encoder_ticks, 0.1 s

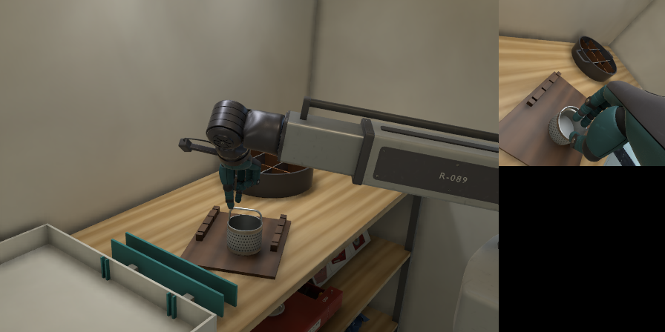R joints -36 97 114 -37 -98 89, 594 264 153, -1 0 -100, 53 -85 0, 15, tips 15 32 122, 24 62 122, 6 63 123, -8 31 78, -18 32 70. Torso joints 584. Base. Camera -97 944 614, 64 -67 -37, -71 -70 4
1636,3150,114,1628,929,3058,15,15,32,122,24,62,122,6,63,123,-8,31,78,-18,32,70,584,0,0,2048

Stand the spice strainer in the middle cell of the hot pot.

1661,3151,101,1627,950,3042,15,15,32,122,24,62,122,6,63,123,-8,31,78,-18,33,71,584,0,0,2048
